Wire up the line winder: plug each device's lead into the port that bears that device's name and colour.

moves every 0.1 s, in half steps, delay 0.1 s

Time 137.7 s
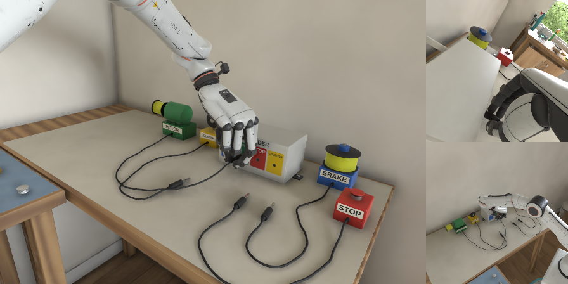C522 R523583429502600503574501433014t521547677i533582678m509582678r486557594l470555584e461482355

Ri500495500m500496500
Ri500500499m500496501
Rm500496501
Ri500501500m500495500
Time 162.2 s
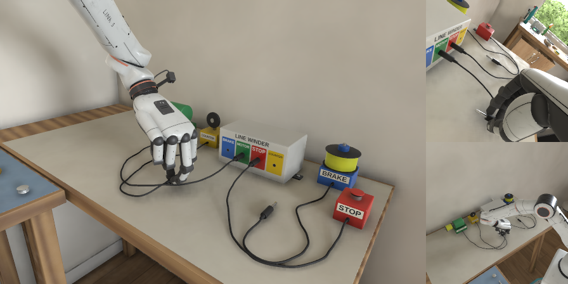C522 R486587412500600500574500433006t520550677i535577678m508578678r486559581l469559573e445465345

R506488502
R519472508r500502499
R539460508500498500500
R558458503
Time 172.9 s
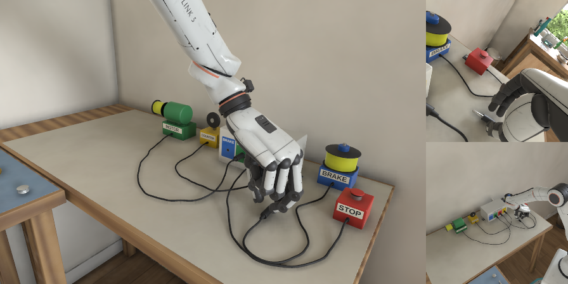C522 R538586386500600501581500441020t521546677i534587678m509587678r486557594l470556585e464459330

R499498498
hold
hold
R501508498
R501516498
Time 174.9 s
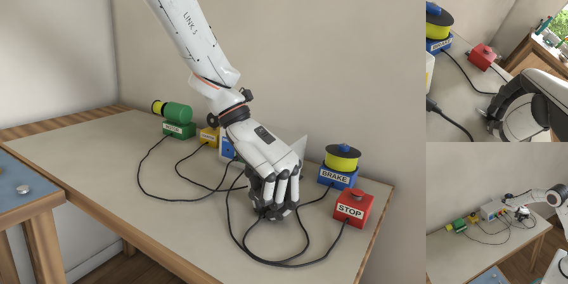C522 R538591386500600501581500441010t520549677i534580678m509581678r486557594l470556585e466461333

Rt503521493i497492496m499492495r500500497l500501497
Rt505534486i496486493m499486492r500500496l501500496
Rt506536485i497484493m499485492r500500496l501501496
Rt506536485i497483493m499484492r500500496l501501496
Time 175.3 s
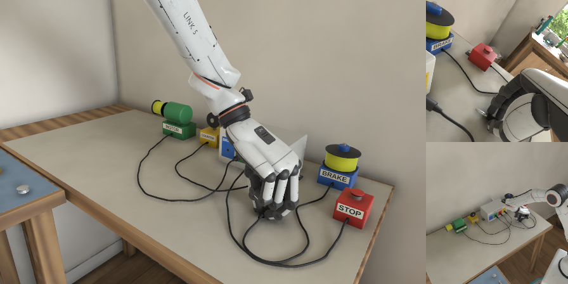C522 R538591387500600501581501442007t520550676i533579678m509579677r486557591l470556582e466461333

R500506494r500500496
R499498496r500501496l500501497
R499482496r499501496l500501497
R499470498
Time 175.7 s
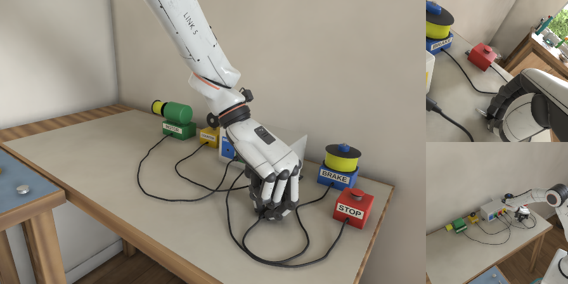C522 R538591386500600500581500441006t520551676i534578678m509579677r486558586l470557578e466461333

R499474498t505535486r499501496l500501497
hold
Rr500501497l500501497
Rr500502498
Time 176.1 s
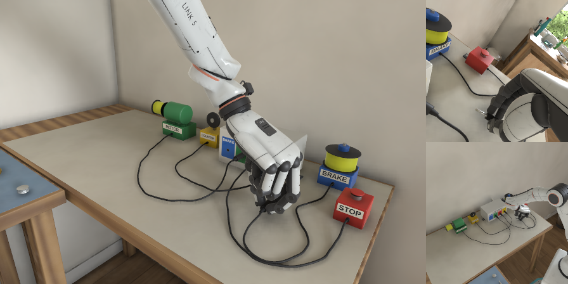C522 R538587386500600500581500441006t520551676i534578678m509579677r486559581l469559574e465459331

R498496501
R492482512
R482468526
R469460541500502500500
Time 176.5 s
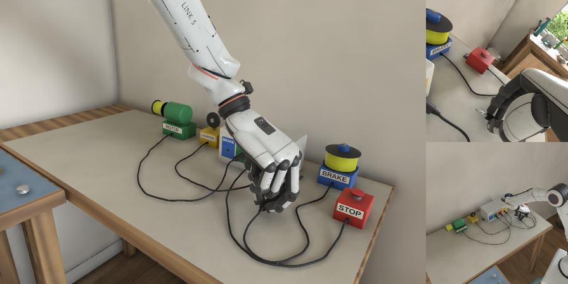C522 R537586387500600500581500441006t520551676i534578678m509579677r486560579l469559572e464459331

R457462552
R449474560500502500500
R442486560
R438494561499502502500
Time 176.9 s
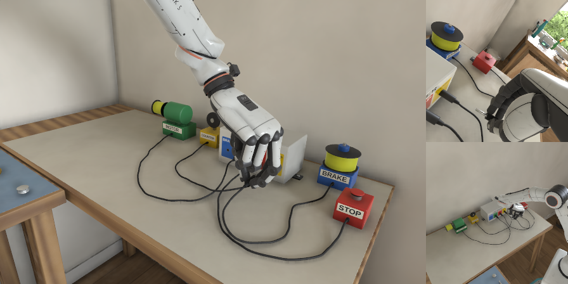C522 R528578398501600500580499440006t520551676i534578678m509579677r486560579l469559572e460460334

R436496560
R439498559502502501500
R437498563502502501500
R445502565
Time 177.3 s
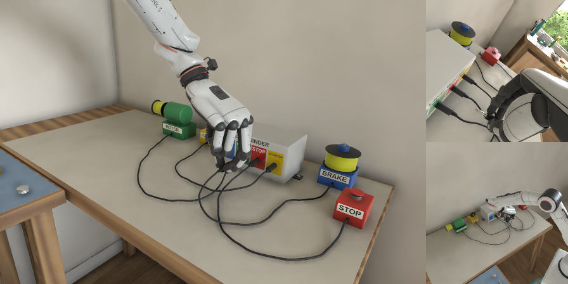C522 R515577412501600500579499439006t520551676i534578678m509579677r486560579l469559572e455464342

R457508567501502502500
R488518561
R519524549502502501500
R531518536
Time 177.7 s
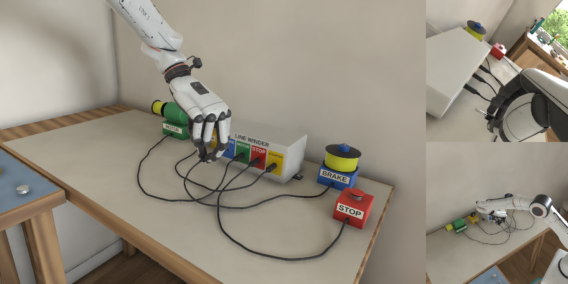C522 R506579427501600499578499437006t520551676i534578678m509579677r486560579l469559572e453474352

R527506527
R516498515502500501500
hold
hold
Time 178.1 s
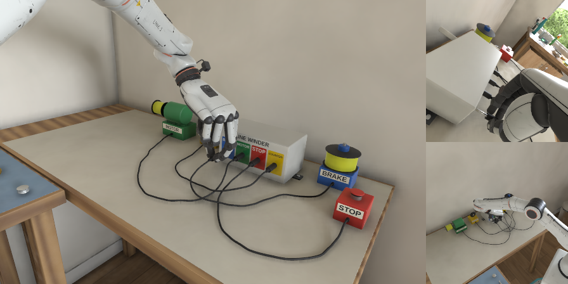C522 R511582434500600499577499437006t520551676i534578678m509579677r486560579l469559572e456483357

hold
hold
hold
R503498497
hold
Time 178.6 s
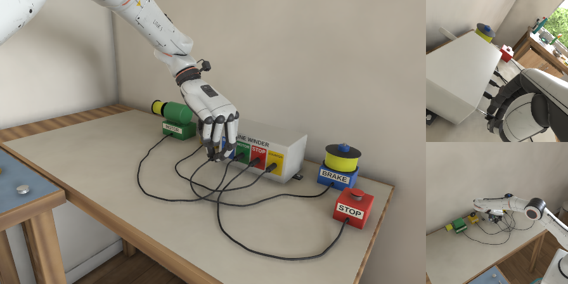C522 R511582434500600500577500437006t520551676i534578678m509579677r486560579l469559572e456482357

hold
hold
R502498501
R503498505
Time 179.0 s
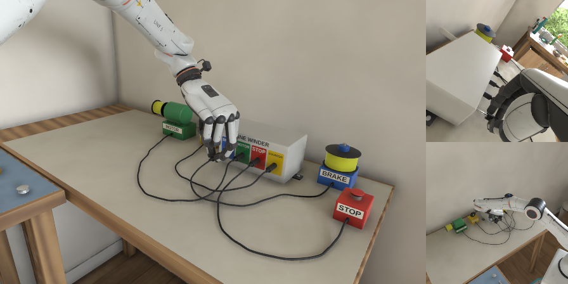C522 R511582434500600500577500437006t520551676i534578678m509579677r486560579l469559572e456482357

R505498506
R507498506
R507498506
R507498506
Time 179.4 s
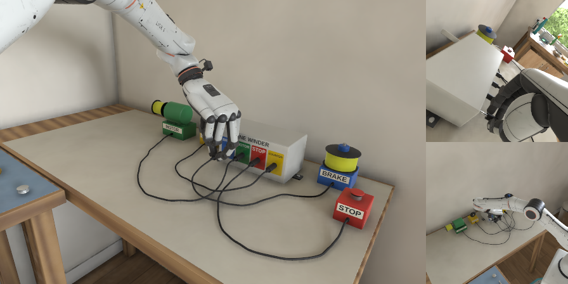C522 R512582435500600500577500437006t520551676i534578678m509579677r486560579l469559572e456484358

R507498506502498501500
R507498506
R507498506
R505498506
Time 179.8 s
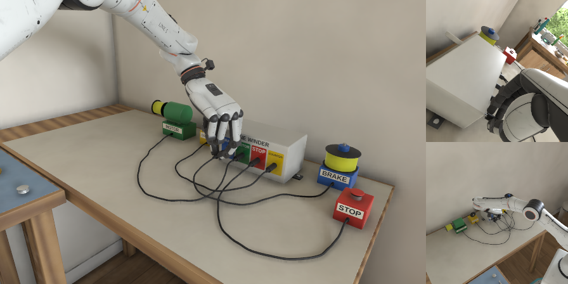C522 R514582437500600500578500437006t520551676i534578678m509579677r486560579l469559572e457486358

R505498506
R507498506
R508498507500500500500
R508498509
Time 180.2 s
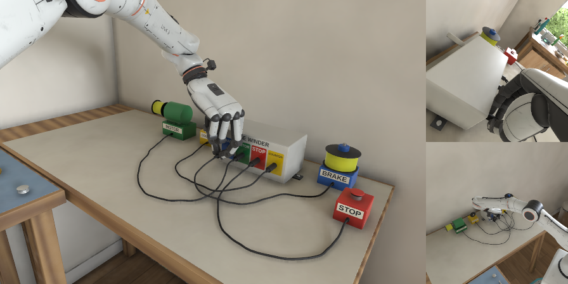C522 R515582439500600500578500437006t520551676i534578678m509579677r486560579l469559572e458488359

R507498506
hold
hold
R501498498500500500500t505527490i497488495m499487494
R499498496t502509497i499496498m500496498
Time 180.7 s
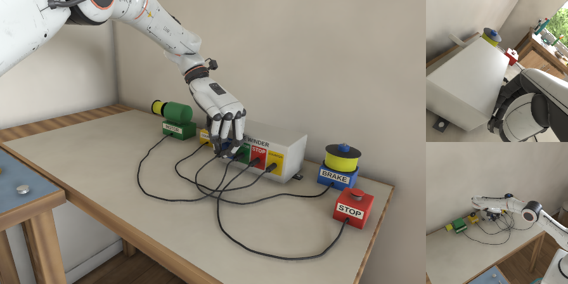C522 R515582439499600500578500437006t519551676i534578678m509579677r486560579l469559572e458490360

R495502490502504499500t500499500i500501500m500501500
R491504487503508497500i500501500m500501500
R488506484503508497500t499499500i500502500m500502500
R488508484503506497500t499499500i500502500m500502500
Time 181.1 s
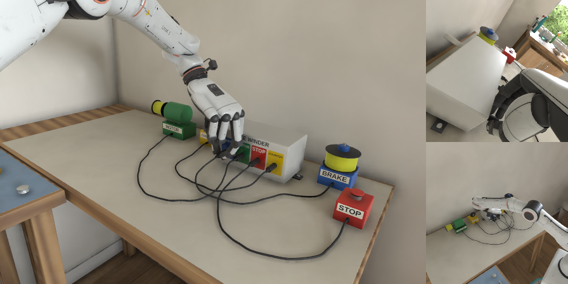C522 R515582438501600501575500434011t520548677i534580678m509581678r486560579l469559572e458489360

R495504490502504499500t499496500i500506500m500505500r500499502l500499502
Rt500496500i500506500r500496504
Rt501498500r500498508l501497507
Rt502501500r500499506l501499504
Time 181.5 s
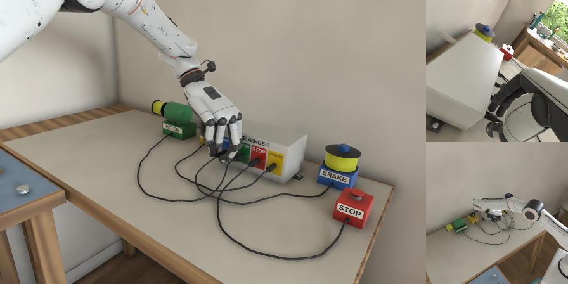C522 R513583437502600503574500432021t520544677i534586678m509586678r486557583l468558574e457487359

Rt501505500i500498500m500497500r500500510l501498509
Rt501506500i500496500m500495500
Rt500506500i500496500m500495500l501499505
Rt500500499i500496500m500495500r500500501
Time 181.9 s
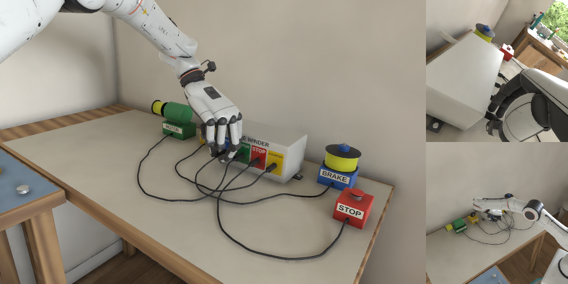C522 R513583437502600503574500432014t521548677i534584678m509583678r486557594l469555584e457487359

Rt500499499i500496500m500495500
Ri500495500m500495500
Ri500495500m499500500
Ri500497500
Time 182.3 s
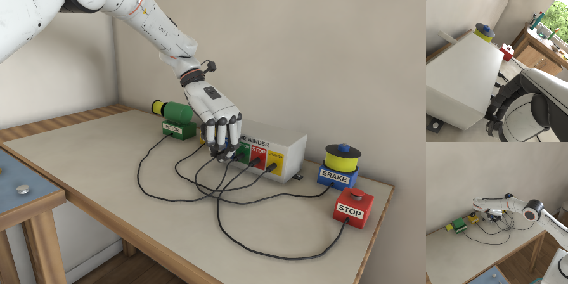C522 R513584437502600503574500432011t521546676i534579678m509578678r486557594l470555585e457487359

Rt502516495i498494497m499492496r500500498l500500498
R499498498t504531489i496487494m499484492r500500496l501500496
R501498498t505542482i495481491m499479489r500500496
R504498501r500500496l501501496
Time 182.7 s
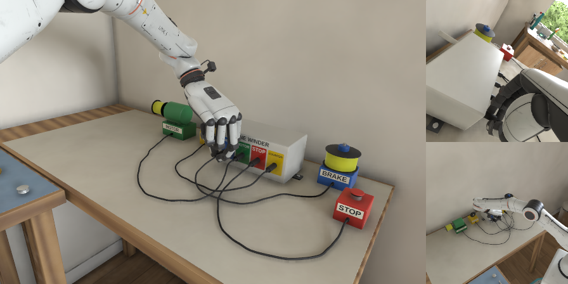C522 R513584437502600503574500432007t521549676i533578678m509576677r486557591l470555582e457487359

R508498507i496481492r500500496l501501496
R512496514t505541482i496480492r500500496
R515496519t505542482m494480490r500501496l500501497
R516498517r500501496l500501497
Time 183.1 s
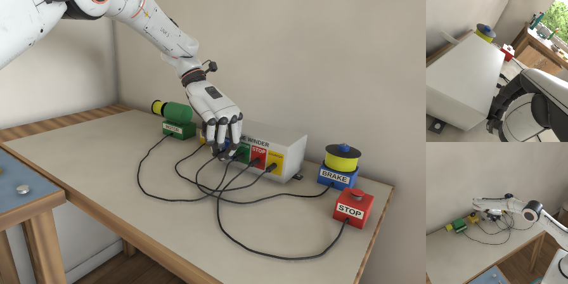C522 R514584438502600502573500432006t522549676i533578678m512576677r486557586l470557577e458489360

R514498515
R514498515t505542482i496478491m495478489r499501496l500501497
R516498517
hold
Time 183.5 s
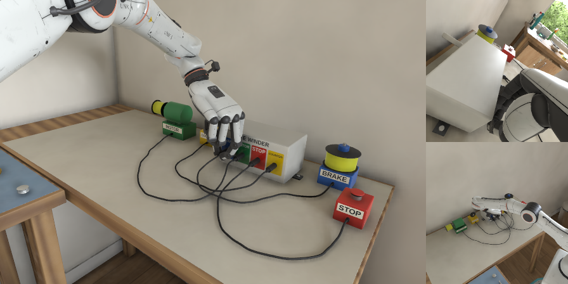C522 R515584439501600501573500432006t520549676i532578678m512576678r486558581l470558573e459493362

Rt506543482r500502499l500501499
R513498519
hold
Rm495477488r499502499
R515498519
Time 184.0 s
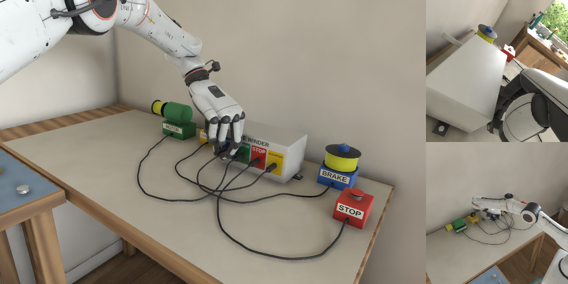C522 R515583439501600501573500431006t520549676i532577678m512576678r486560580l469559572e459494362

R517498522
R518498522
R518498522
R518498522
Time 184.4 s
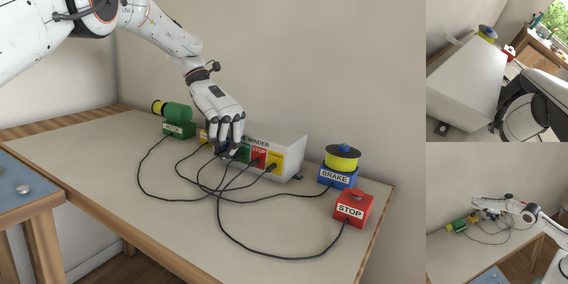C522 R516583440501600501573500431006t518550676i532578678m509577679r485561579l469559572e459495362

hold
hold
R509498511
R502498501
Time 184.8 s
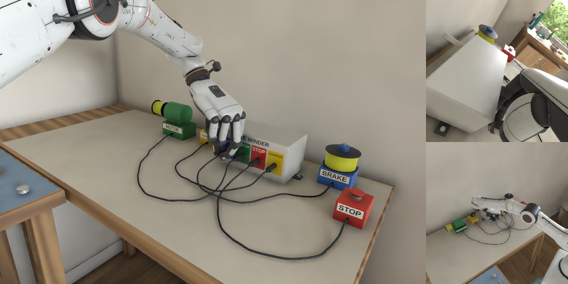C522 R516583440501600501573500431006t518550676i532578678m509577679r485561579l469559572e459495362

R499498496
R498498493
R497500495
hold
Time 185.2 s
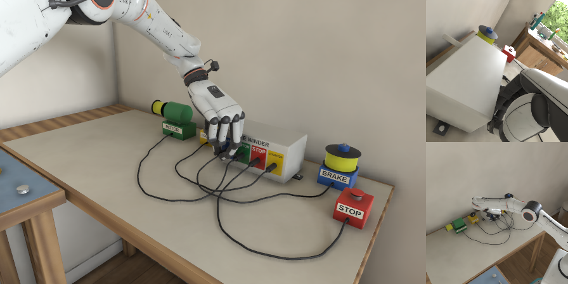C522 R515583439502600503574500432006t520550676i532578678m510576679r485561579l469559572e458490361

hold
R501498498t506540483i497480491m497480489r500500501l500500501
R501496498t504522493i499492496m498493495r501497504l501499502
Rt502502499i501508500m501508499r500499507l501497506
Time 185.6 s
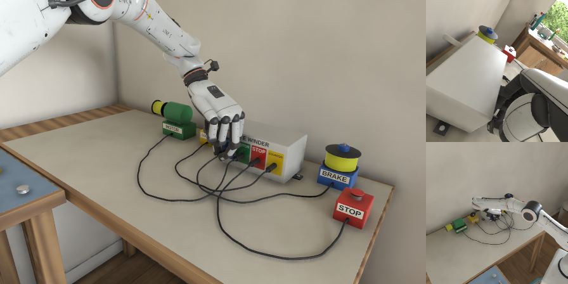C522 R516583440502600503574500432006t519549676i533578678m503576678r485561580l468559573e458490361

R499496496t502495501i501512501m504513500r500498508l501497510
R501494496t501493501i500511500m502512500l501498508
Rt501493500i500505499m502507500r500500503l501499505
Rt500498500i500501500m502502500r500500503l501500502
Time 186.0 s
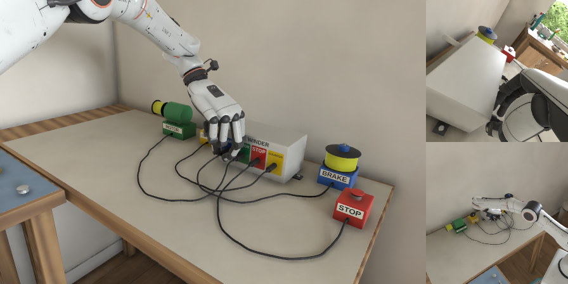C522 R515583439502600503574500432024t521544677i534590678m508589678r486558589l469556583e458490360

Ri500499500m501499500r500500503l500500502
R499496498t500498500i500503500m500503500r500500503l500500501
R494480492t500492500i500509500m500509500r500499502
R488460484t500488500i500512500m500512500
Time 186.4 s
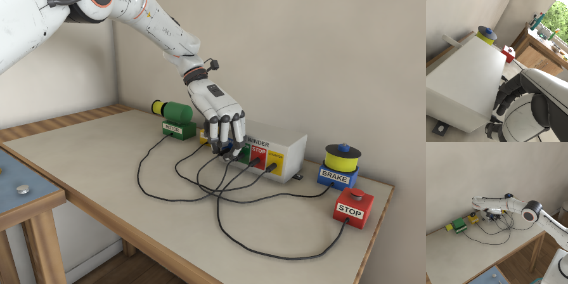C522 R515582439502600502574500432028t521542677i534591678m509592678r486558593l469555585e458490360

R483442474r500499501
R477432466
R471424458
R466424452
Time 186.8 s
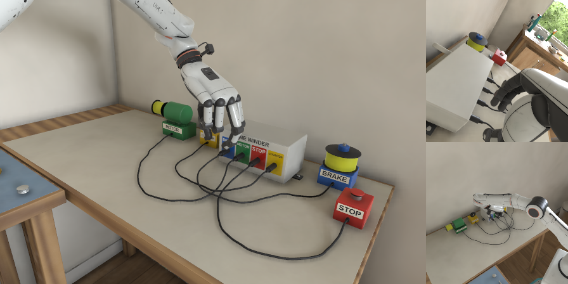C522 R511569433502600503574501432049t521531677i534602678m509602678r486557594l469555585e455479355

R466428452
R467434457
R474446463
R481460471
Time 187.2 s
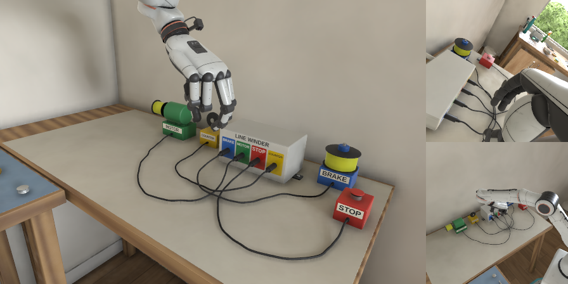C522 R504554424502600504574501433050t521531677i534602678m509602678r486557594l469555585e451465344

R490478484
hold
hold
hold
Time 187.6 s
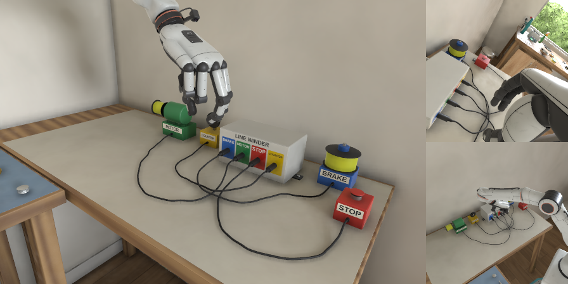C522 R502550422502600503574500432050t521531677i534602678m509602678r486557594l469555585e449461340

hold
hold
hold
hold
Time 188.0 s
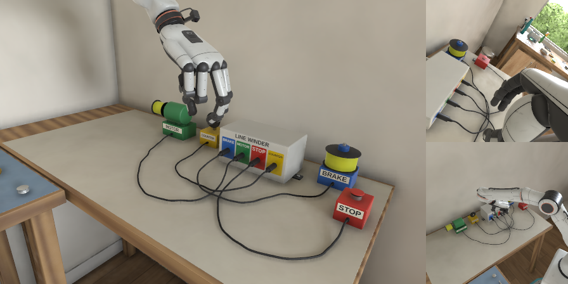C522 R502550422502600503574500432050t521531677i534602678m509602678r486557594l469555585e449462340

hold
hold
hold
hold
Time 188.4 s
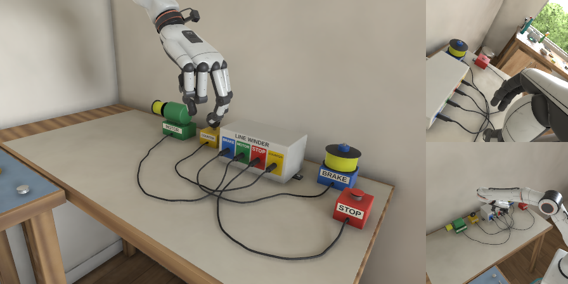C522 R502550422502600503574500432050t521531677i534602678m509602678r486557594l469555585e449462340

done
